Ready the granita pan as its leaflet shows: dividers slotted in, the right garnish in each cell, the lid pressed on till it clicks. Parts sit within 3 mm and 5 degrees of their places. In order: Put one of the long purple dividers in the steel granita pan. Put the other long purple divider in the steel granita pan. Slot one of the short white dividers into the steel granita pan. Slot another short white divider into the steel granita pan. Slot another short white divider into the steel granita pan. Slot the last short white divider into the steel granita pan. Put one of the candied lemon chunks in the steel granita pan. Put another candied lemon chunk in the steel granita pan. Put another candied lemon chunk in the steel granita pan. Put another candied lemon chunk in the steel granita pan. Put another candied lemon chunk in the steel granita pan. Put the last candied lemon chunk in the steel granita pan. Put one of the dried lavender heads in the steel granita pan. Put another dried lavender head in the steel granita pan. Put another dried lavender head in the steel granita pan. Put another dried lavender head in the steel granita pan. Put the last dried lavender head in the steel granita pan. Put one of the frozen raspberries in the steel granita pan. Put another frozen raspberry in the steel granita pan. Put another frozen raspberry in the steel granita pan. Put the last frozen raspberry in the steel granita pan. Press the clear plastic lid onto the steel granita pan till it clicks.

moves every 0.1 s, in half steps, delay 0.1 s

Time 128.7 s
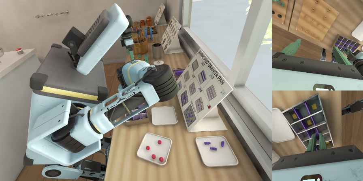C537 R473653411500600499400500501011e511575345 L477609474500600500524500403110e420577522

R476520534502484500500
R491516515
R499506504502498500500
hold
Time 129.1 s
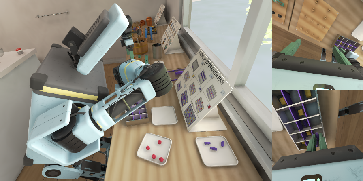C537 R468656418501600499400500491011e508578356 L477609474500600500524500403110e420577522

hold
R498506498
R497512495500500502500
R499520496e500502502
